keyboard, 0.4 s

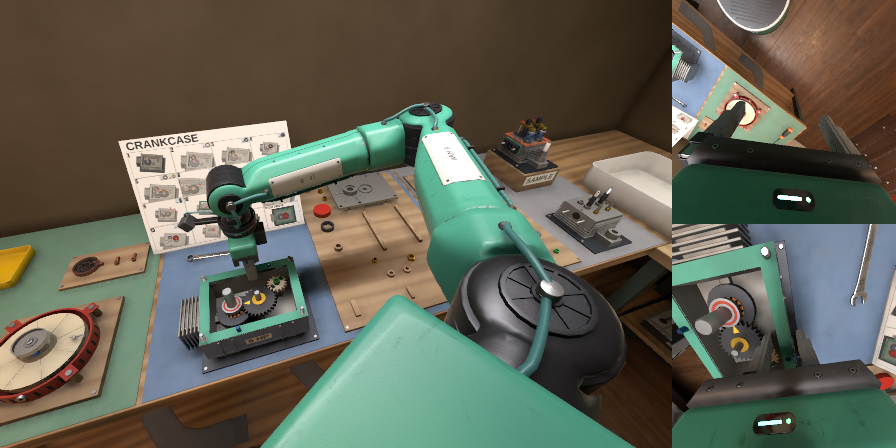R -186 509 414, 0 100 0, -30 0 95, 35. L -517 169 -50, 0 100 0, -66 0 -75, 110. Base. Head -49 42. Camera 597, 0 68 74, 100 0 0

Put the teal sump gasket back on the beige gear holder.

R> w1 x8
